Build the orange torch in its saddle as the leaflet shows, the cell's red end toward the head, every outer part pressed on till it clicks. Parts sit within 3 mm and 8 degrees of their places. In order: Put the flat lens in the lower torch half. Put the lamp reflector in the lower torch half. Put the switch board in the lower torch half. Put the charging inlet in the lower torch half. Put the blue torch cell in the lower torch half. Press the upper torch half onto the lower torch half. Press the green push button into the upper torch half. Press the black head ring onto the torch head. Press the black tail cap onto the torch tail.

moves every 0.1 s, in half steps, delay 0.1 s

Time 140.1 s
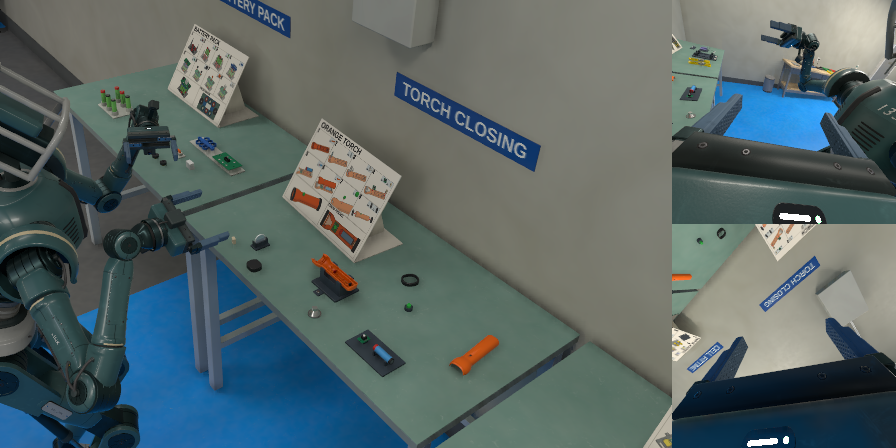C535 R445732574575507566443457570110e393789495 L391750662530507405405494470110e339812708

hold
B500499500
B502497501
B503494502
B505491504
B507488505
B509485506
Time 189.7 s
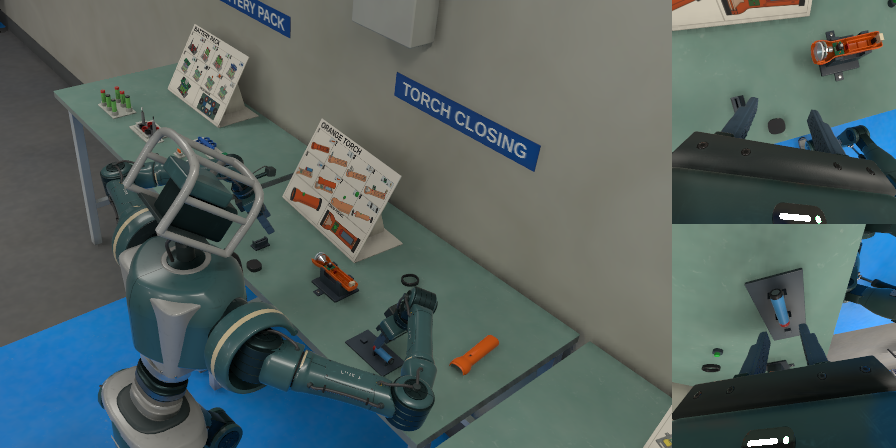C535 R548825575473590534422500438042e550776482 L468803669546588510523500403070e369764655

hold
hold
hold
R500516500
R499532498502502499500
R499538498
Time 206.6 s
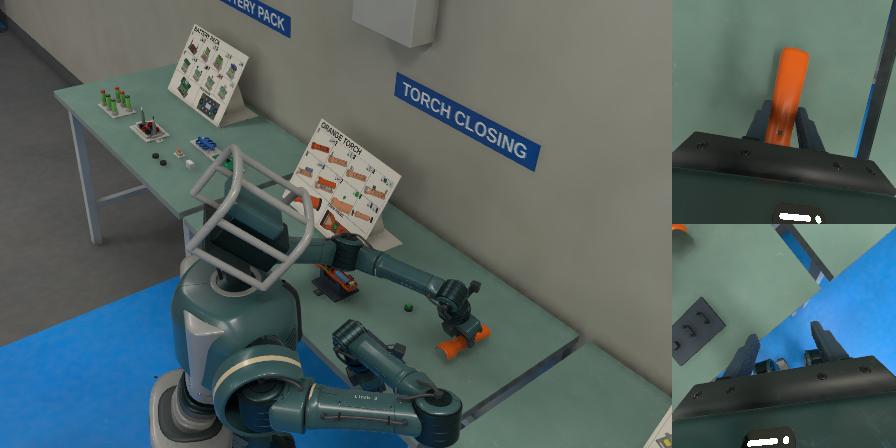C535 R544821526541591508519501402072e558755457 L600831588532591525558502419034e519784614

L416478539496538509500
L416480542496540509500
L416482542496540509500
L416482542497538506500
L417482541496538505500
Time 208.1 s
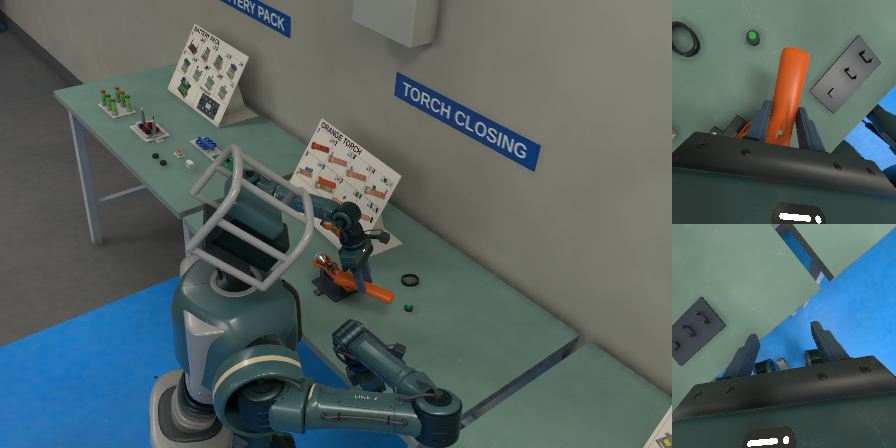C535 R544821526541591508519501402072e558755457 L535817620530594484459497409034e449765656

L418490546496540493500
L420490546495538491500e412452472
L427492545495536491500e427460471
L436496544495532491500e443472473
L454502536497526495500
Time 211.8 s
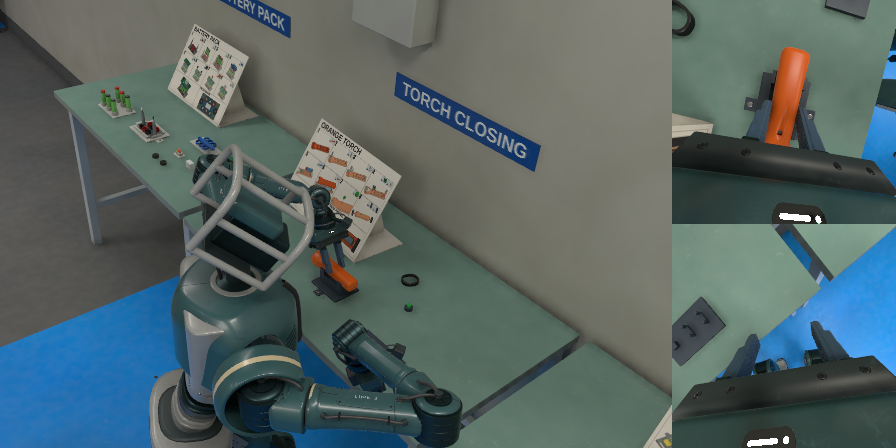C535 R544821526541591508519500402072e558755457 L517825646528590467422501437034e431755653

hold
L500500500500500500514
hold
hold
hold
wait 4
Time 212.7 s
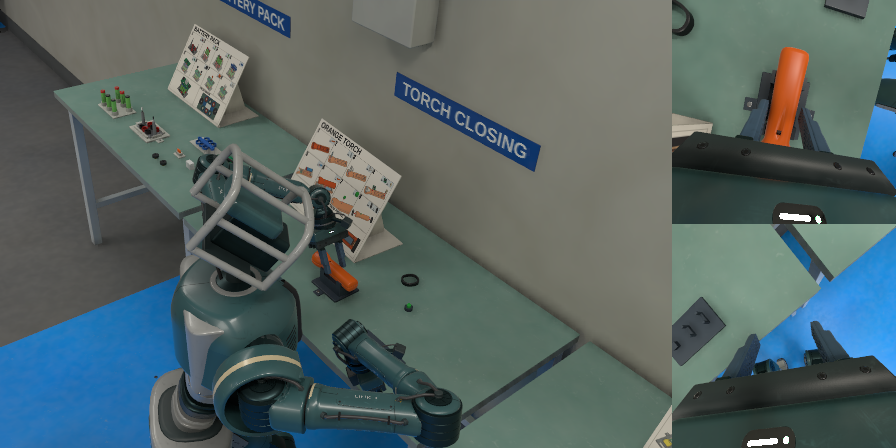C535 R544820526541591508519501402072e558755457 L517825646528590467422501437048e431754653

hold
hold
L500484500
L503466501
L508452498501494502500
L519450493502488503500
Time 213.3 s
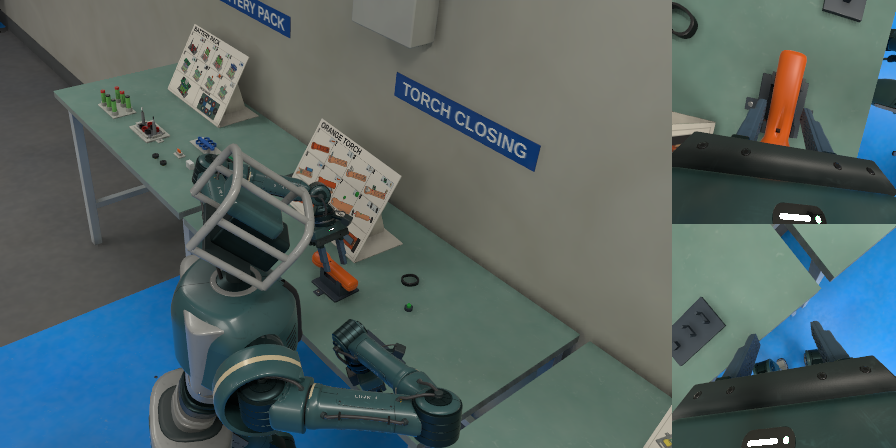C535 R544820526541591508519501402072e558755457 L517821646528590467422501437048e430754653

L538460485503478505500
L556474477503468505500
L565488472501464506500
L566496471503462505500
L568502470503462505500
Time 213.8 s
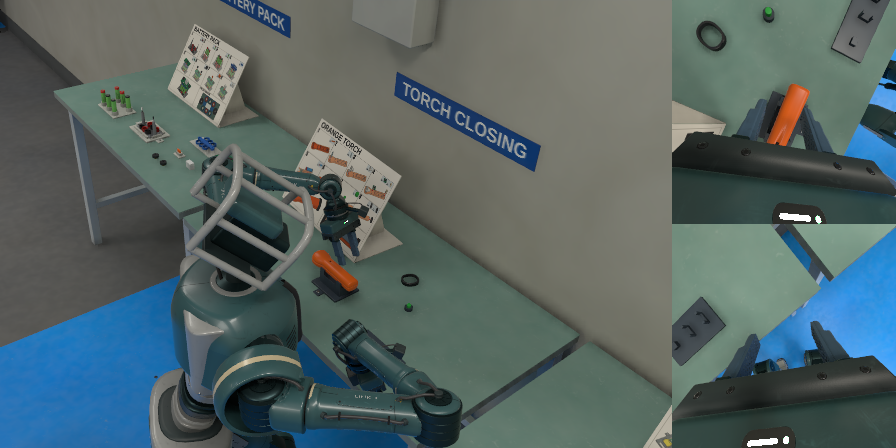C535 R544820526541591508519501402072e558755457 L528813642530592475438499422048e437757655

L568504470502462503500
L569508471501462502500
L566512473503462501500
L565516472503462501500
L566520471502462499500
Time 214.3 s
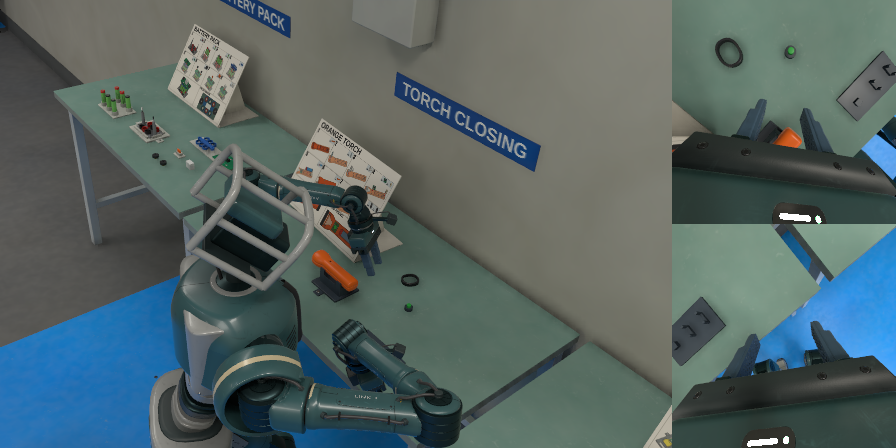C535 R544820526541591508519500402072e558755457 L546814634533593488468499405048e454766656

L566524471502462499500
L565526472501462497500e568526486
L559532475501464497500e564520483
L554538478501466497500
L538538485501476497500
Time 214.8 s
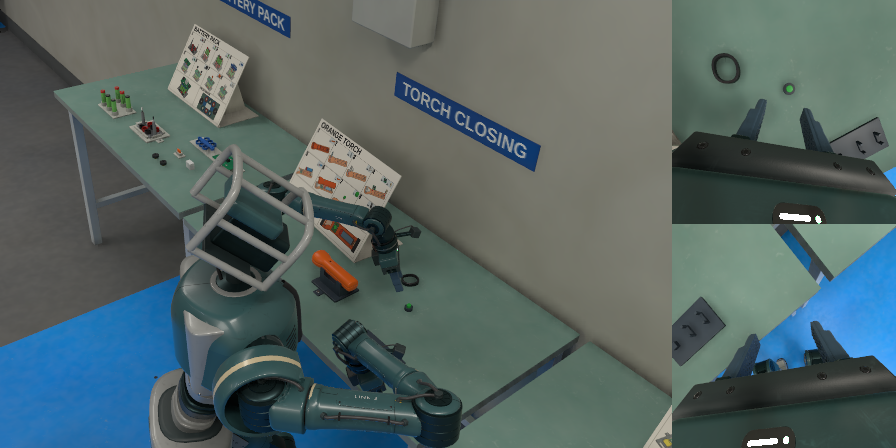C535 R544821526541591508519500402072e558755457 L562821627536593500501500400048e473774653

L521534492501484497500
L508518498
hold
hold
hold
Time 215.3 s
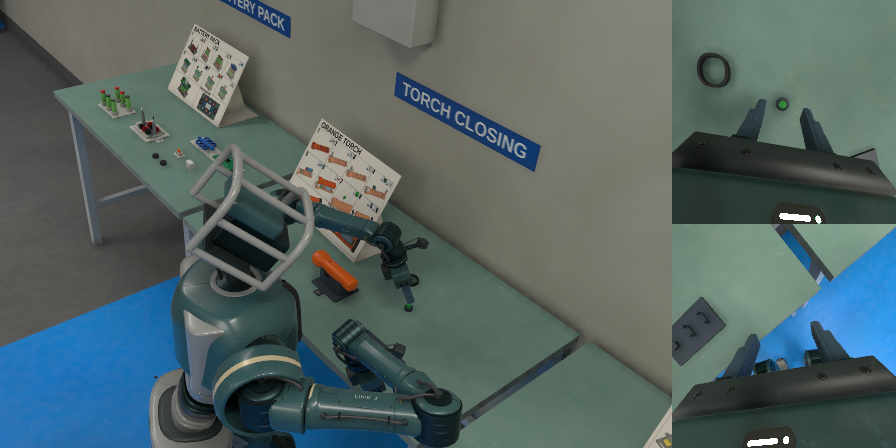C535 R544821526541591508519501402072e558755457 L568827625537593505514500401048e479777651

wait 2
L504516502500498500500
L508532502
L507538500
L506532499
L504526500
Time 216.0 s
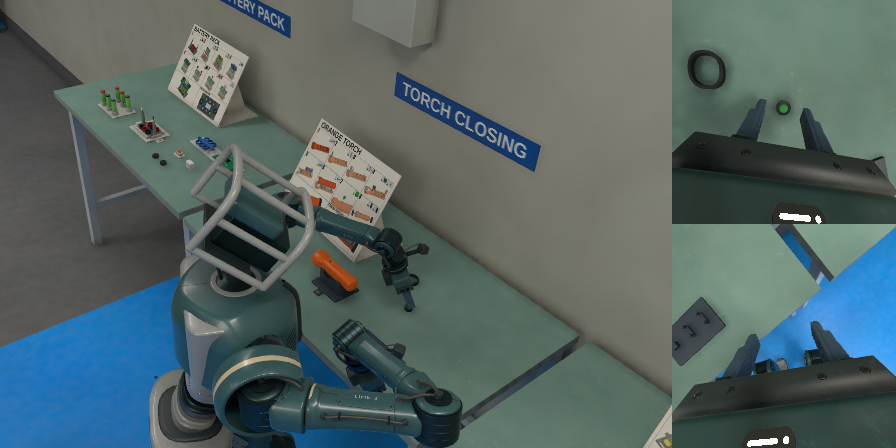C535 R544821526541591508519501402072e558755457 L569833626537593506515500401048e479779650

L503522501
L501514502
hold
hold
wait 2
L500500500500500500460
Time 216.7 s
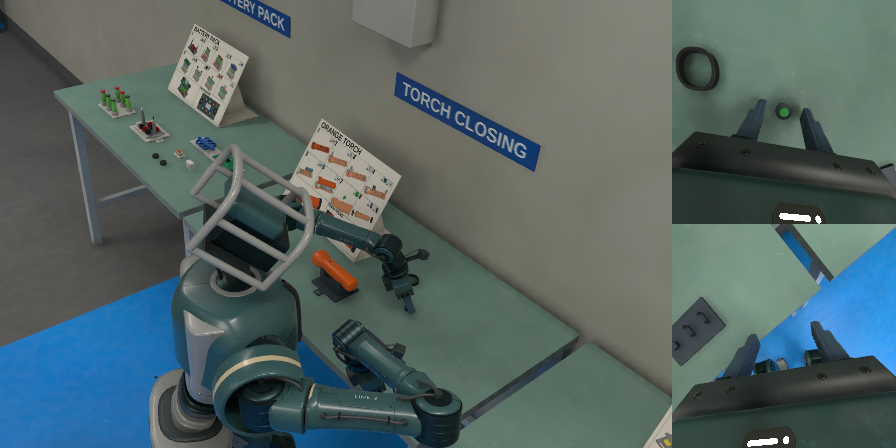C535 R544821526541591508519501402072e558755457 L570837626537593506515500401048e480781649

L500500500500500500460
L500500500500500500460
L500500500500500500464
hold
hold
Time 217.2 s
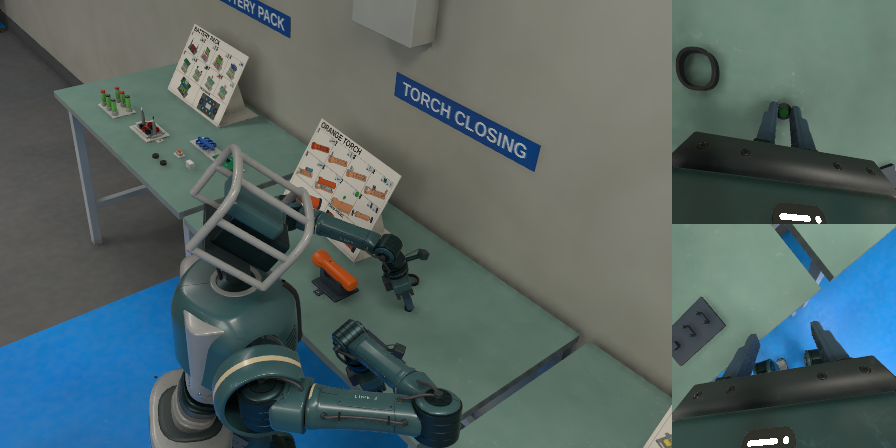C535 R544821526541591508519501402072e558755457 L570837626537593506515500401013e480781649

hold
hold
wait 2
L498482501
L493464504
L473446513498500501500
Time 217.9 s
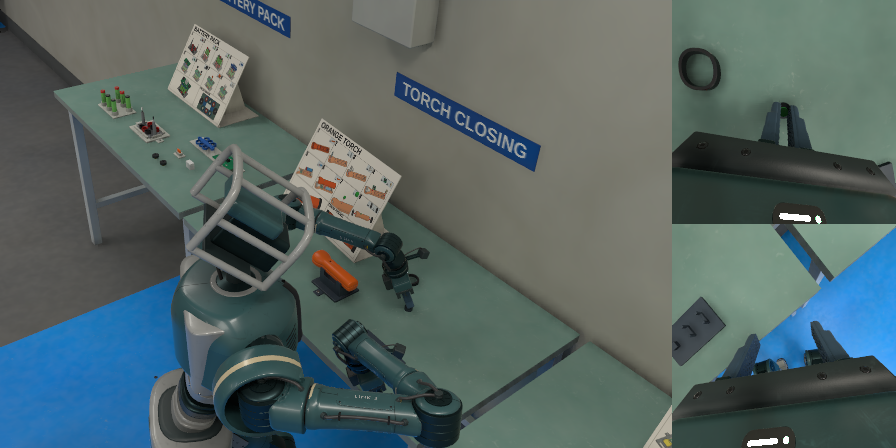C535 R544821526541591508519501402072e558755457 L570835626537593506515500401011e480781649

L449440523
L425438534498500504500
L412446540498500504500
L403454545498500504500
L402460546498500504500
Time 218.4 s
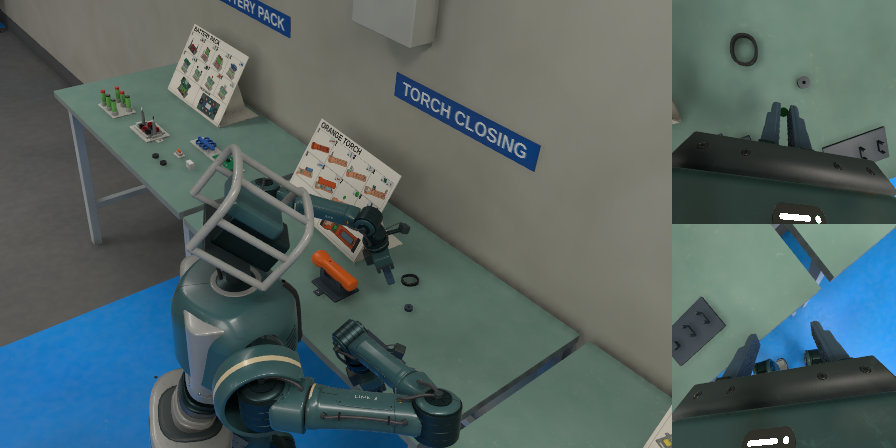C535 R544821526541591508519501402072e558755457 L553820633536593504515499401011e465772655

L400464547497498506500
L398468548
L396474549496500505500
L396478549496500505500
L400488547e401450465
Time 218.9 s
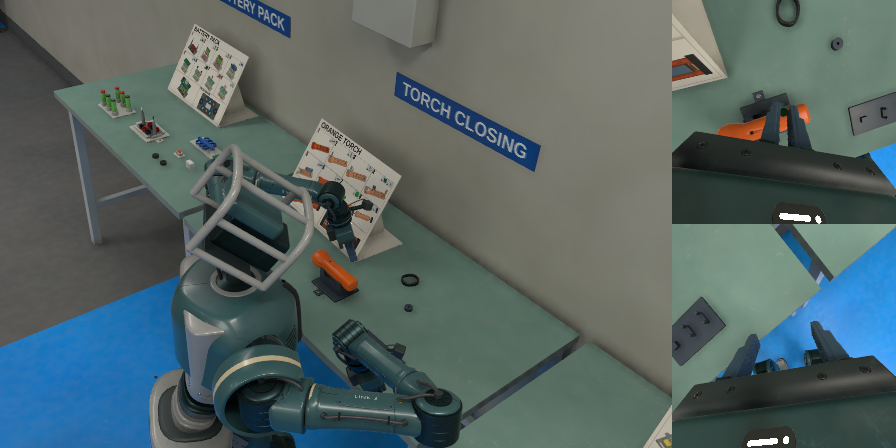C535 R544821526541591508519501402072e558755457 L526811645533594502515497401011e437758655

L411500542498500504500
L439512531
L467522519499500503500
L489518509
hold
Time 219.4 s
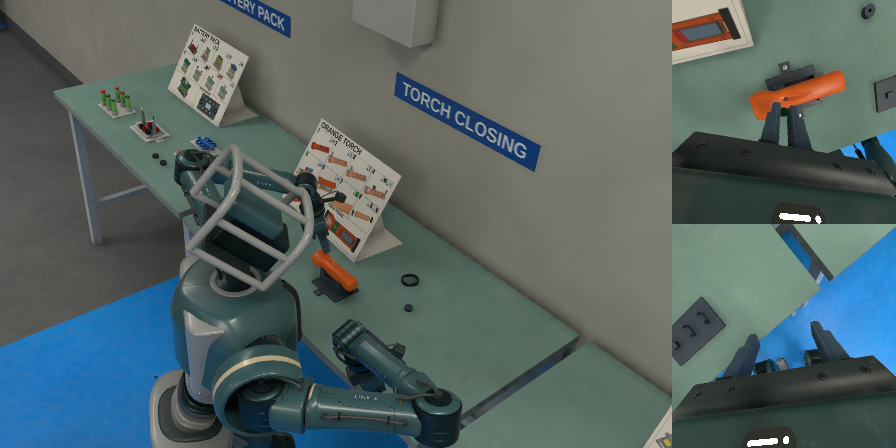C535 R544821526541591508519501402072e558755457 L510813653531595501515496401011e419748648

hold
hold
hold
L517506497
L530514496
L526524497500498500500
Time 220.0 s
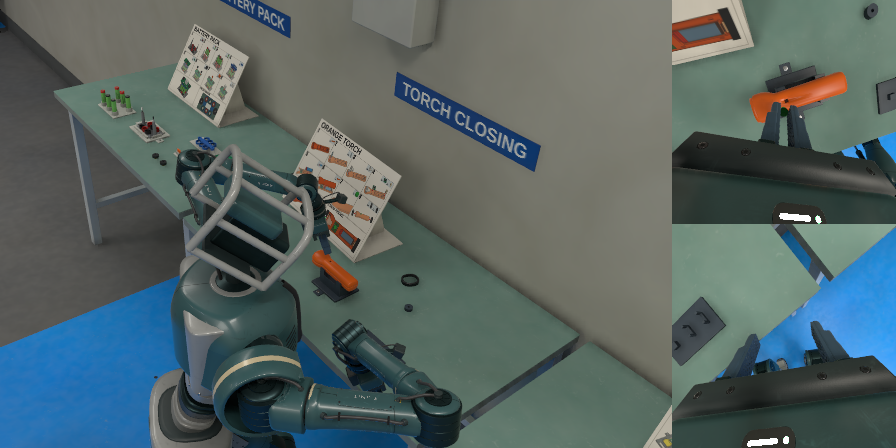C535 R544820526541591508519501402072e558755457 L512814653531595501516496401011e420749648

L511530496
L501528497
L499522498
L499516498
L499512498
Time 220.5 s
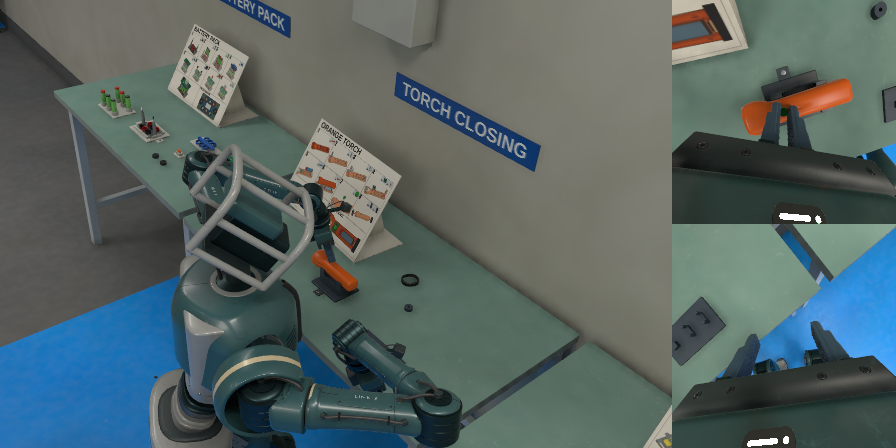C535 R544820526541591508519501402072e558755457 L514820653531595502517496401011e425751650

L497516499
L497518499
hold
hold
L500510500
L500502500
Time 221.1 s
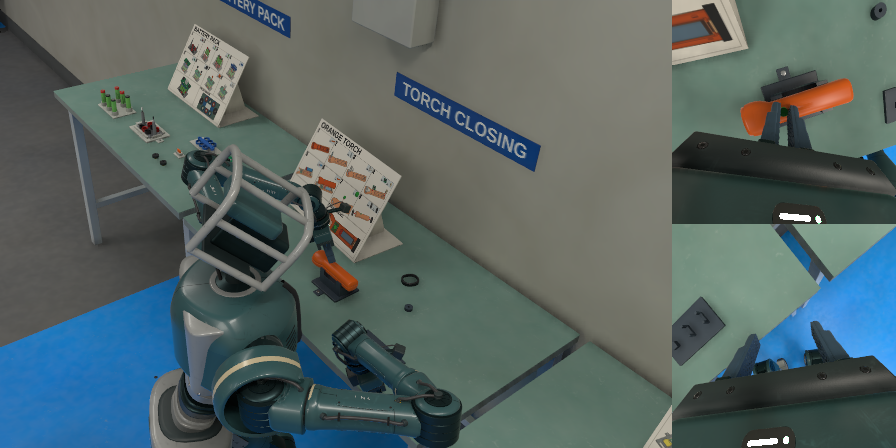C535 R544821526541591508519501402072e558755457 L514821653532595502517497401011e424750650

L500500500
hold
hold
L500500500499500498514
hold
hold
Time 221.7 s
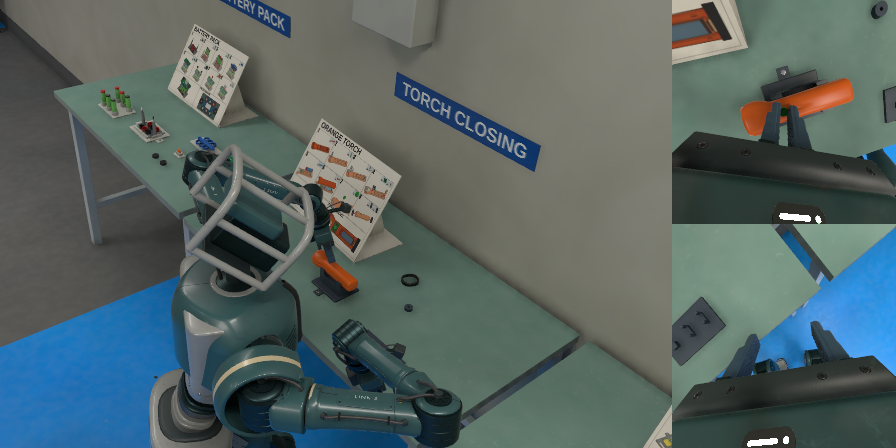C535 R544820526541591508519501402072e558755457 L514821653531595501517496401013e424750650

hold
hold
hold
L501484502501500502540
L504468502501502502540
L514460501506510503540
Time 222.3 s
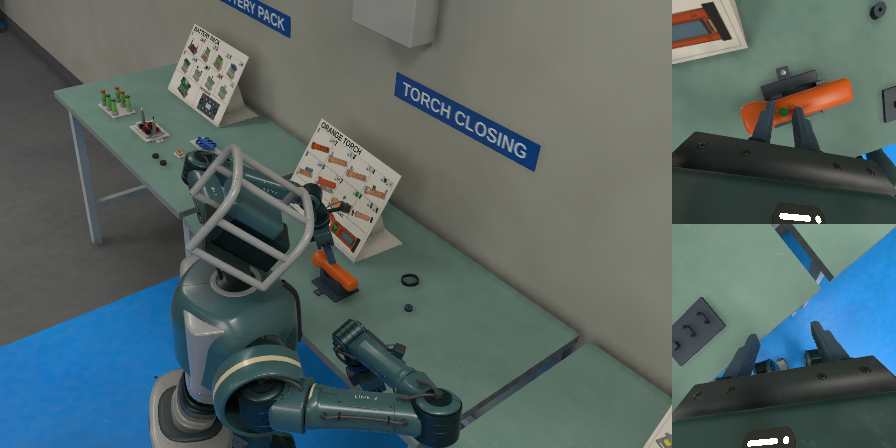C535 R544820526541591508519501402072e558755457 L514820653531595501517496401026e424750650

L524464502510516506540
L538476498514524508535
L546486499518528511500
L550494499519530512500
L550498499517530513500
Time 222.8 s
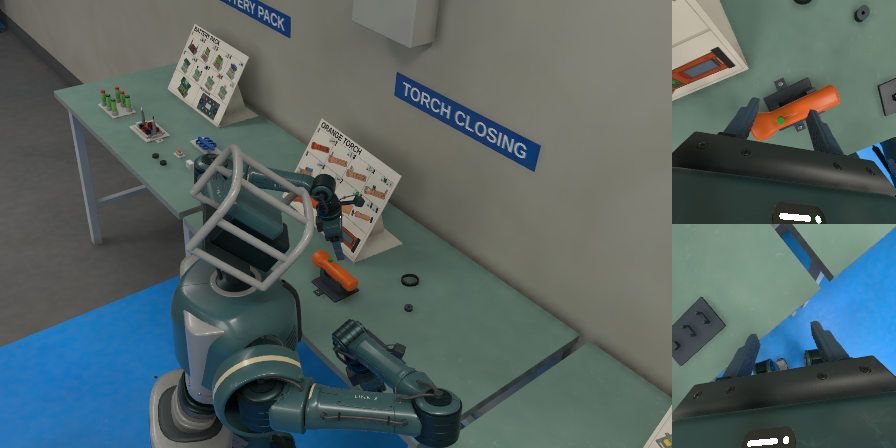C535 R544820526541591508519501402072e558755457 L520812653527596505503505400067e433755653

L551502496517530513500
L551504496517530513500
L550506499515530514500
L550508499515530514500
L550510499515532514500
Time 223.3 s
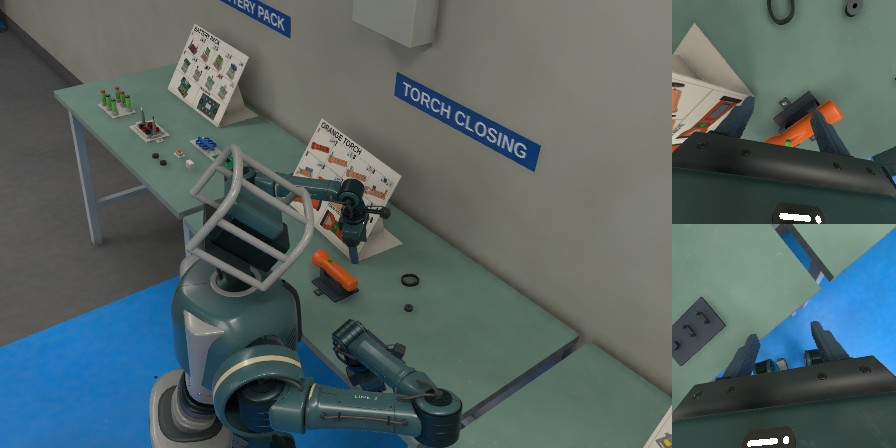C535 R544820526541591508519500402072e558755457 L534812652516598515472519406079e452765656

L549510497514532515500
L549510497515530517500
L550510499513530518500
L550514499513530518500e571508482
L550514499512530516500
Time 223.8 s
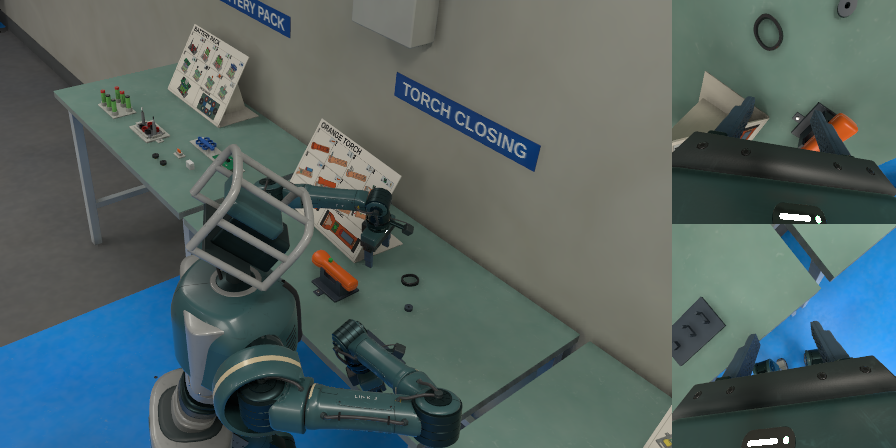C535 R544821526541591508519500402072e558755457 L547815652507597523444523420079e471772654

L549514497510530517500
L548516500509530520500
L548520500509530520500
L548520500509530520500
L548522500509528520500
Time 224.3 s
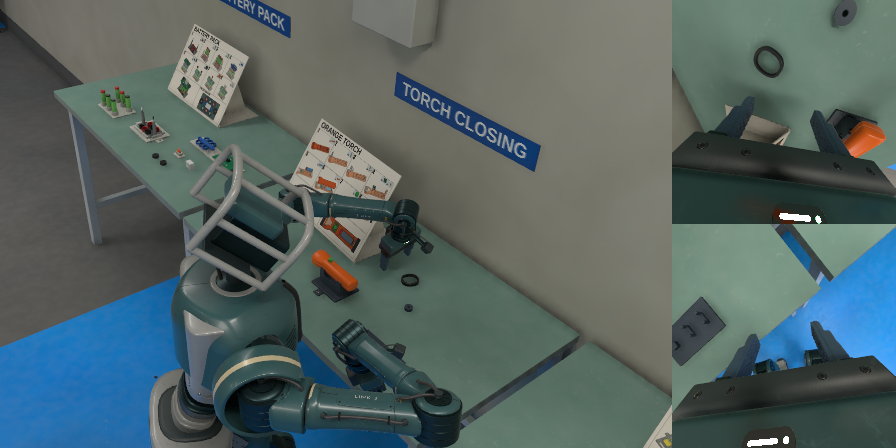C535 R544821526541591508519500402072e558755457 L560819651497595531421517441079e488773647

L549524501508528521500
L545530502507528519500
L540532505506524518500
L526532505504518514500
L513526506503512510500
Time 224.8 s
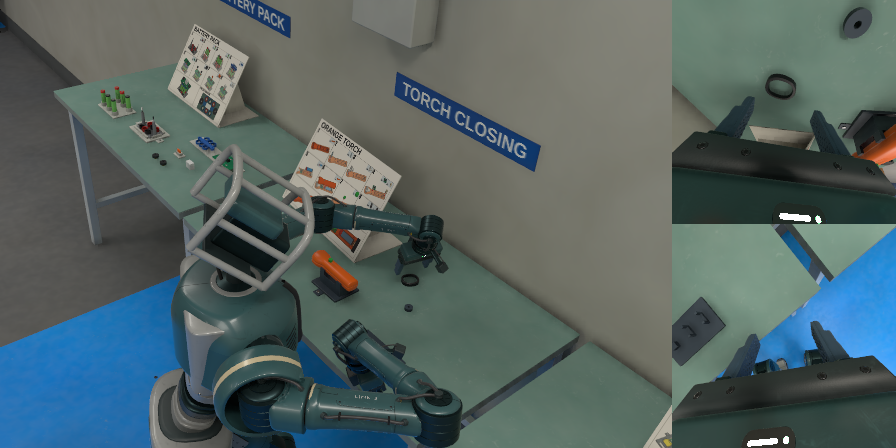C535 R544821526541591508519500402072e558755457 L571825652489592538408505461079e504774637

L503516505502506503500
hold
hold
hold
hold
L498516504
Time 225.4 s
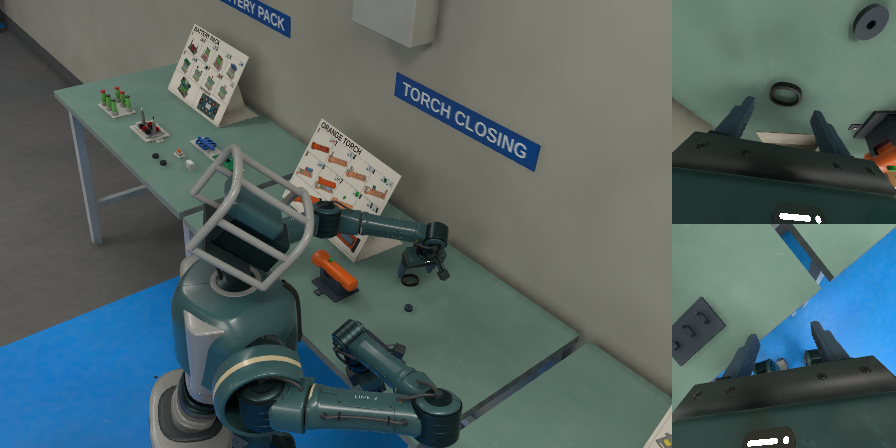C535 R544821526541591508519501402072e558755457 L574830653487590540405500468079e506775634

L496532509
L495538512
L497530511500502500500
L496526509
L496520509
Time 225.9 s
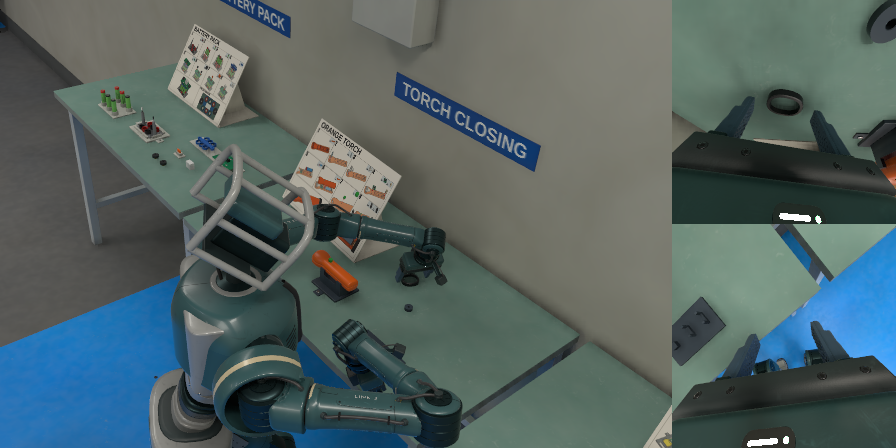C535 R544821526541591508519501402072e558755457 L573836655486591540405500468079e506778634

L497512506
hold
hold
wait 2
L500500500500500500460
hold
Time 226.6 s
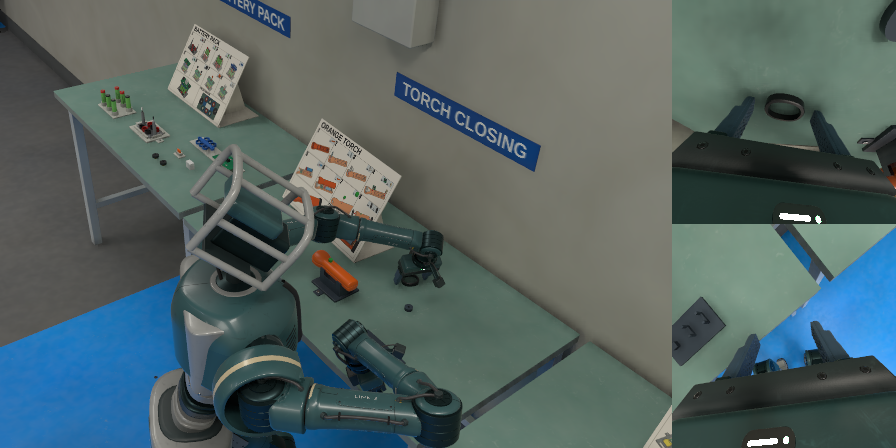C535 R544821526541591508519501402072e558755457 L572839656487590540405500469079e505779634

hold
hold
hold
hold
hold
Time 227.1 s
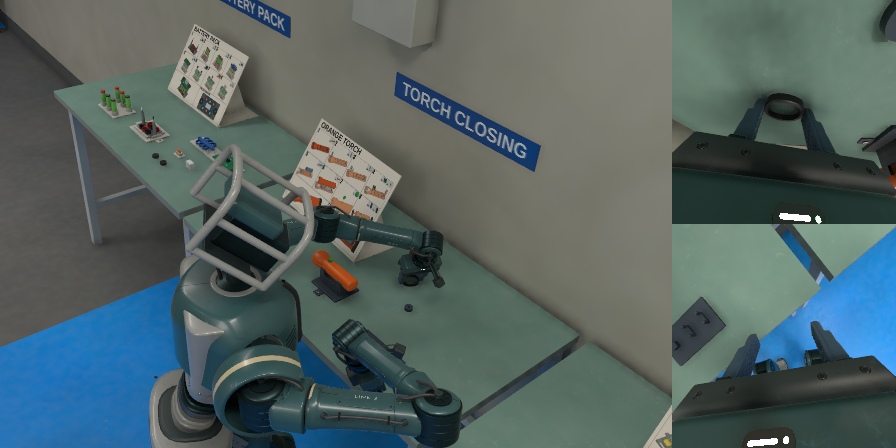C535 R544821526541591508519501402072e558755457 L572839656487590540405500469052e505779634

hold
L501486497497500499500
L501470490493500500500
L501462469484500496500
L500464449474498495500
L499468436466498494500
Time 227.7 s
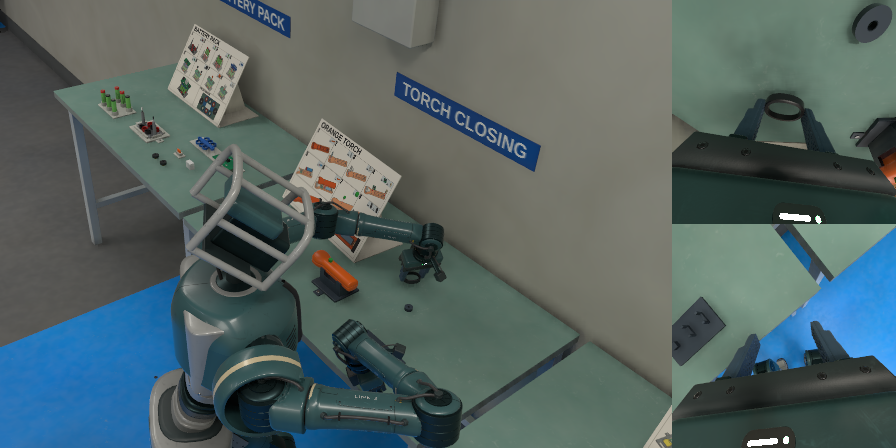C535 R544821526541591508519501402072e558755457 L572833652489594533405500469052e504777636

L501470426462500494500
L501474423461500493500
L500476421461500493500
L500476421461500493500
L500476421461500493500
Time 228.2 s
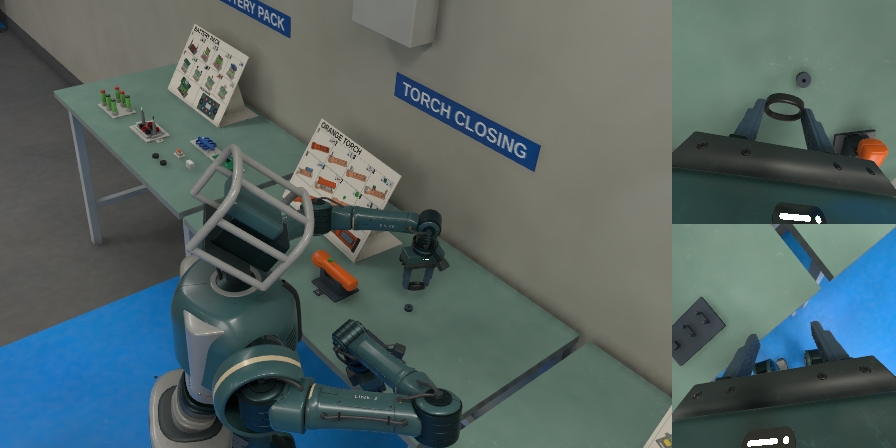C535 R544821526541591508519501402072e558755457 L573826632496600500405496470052e501776638

L501478423461498493500
L501478423463498492500
L501476423463500492500
L501476423463500492500
L502476420461500493500
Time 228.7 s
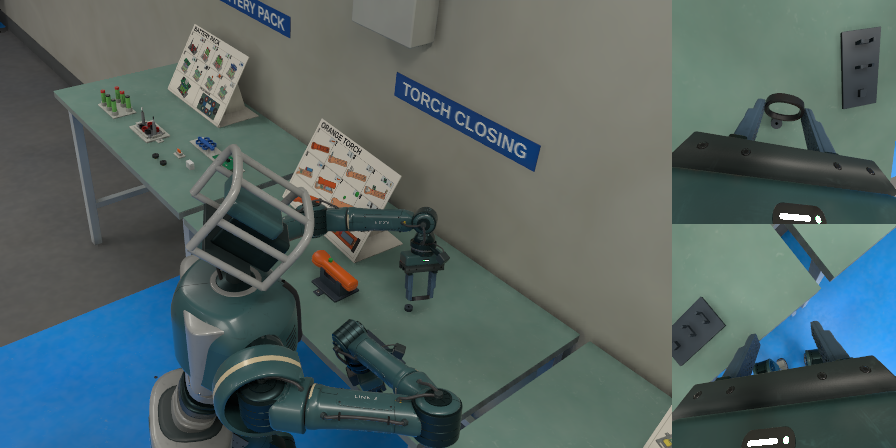C535 R544821526541591508519501402072e558755457 L573821614502596471405493471052e499779640

L501476423460500491500
L501474423460500491500
L500474424463498492500
L501474423463498492500
L501474423462500490500
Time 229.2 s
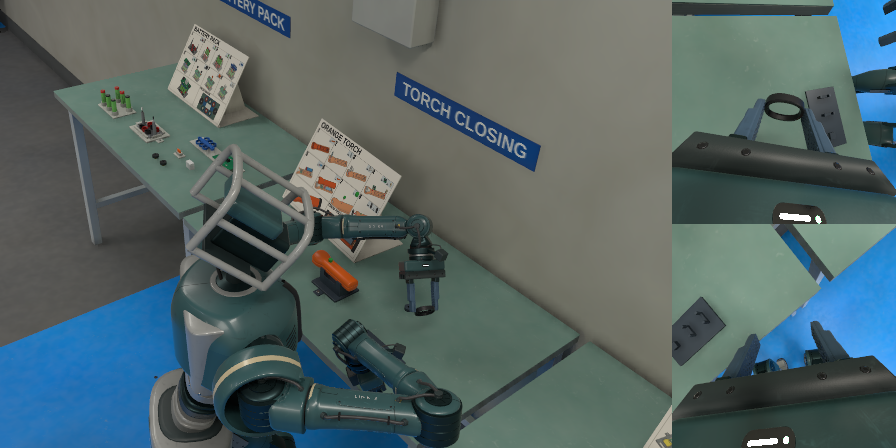C535 R544821526541591508519501402072e558755457 L574814594510579440404491473052e496785639

L502474425462500490500
L502474427462500490500
L501476430463498492500
L499478436467498491500
L500482452475500493500
